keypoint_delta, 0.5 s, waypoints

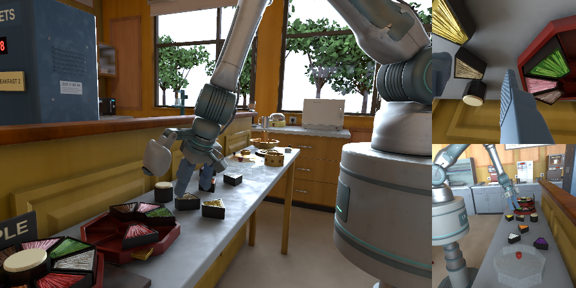R -83 225 655, -33 90 30, -73 -4 -68, 68. Base. Camera 309, 0 15 99, 100 -3 0

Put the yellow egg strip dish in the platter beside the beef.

R522511500579486505535492597 B500500500
